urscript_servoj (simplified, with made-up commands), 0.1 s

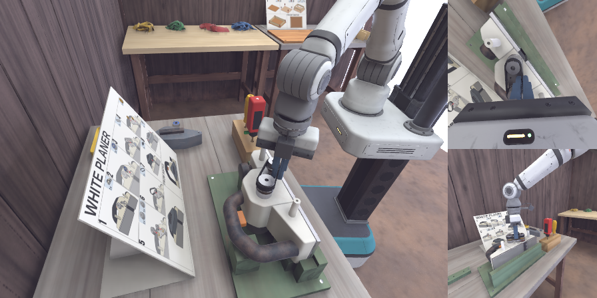R joints -47 39 81 0 59 -23, 482 458 164, 0 0 -100, -94 33 0, 2. Torso joints 519. Base. Camera 620 842 537, -3 -78 -63, -100 0 4
servoj([-0.8267, 0.6866, 1.4122, -0.0007, 1.0378, -0.4098])
rq_move(251)
set_torso([0.519])
set_base([0.000, 0.000, 0.0000])

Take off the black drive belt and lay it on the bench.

servoj([-0.8265, 0.6808, 1.4070, -0.0004, 1.0486, -0.4100])
rq_move(254)
set_base([0.000, 0.000, 0.0002])
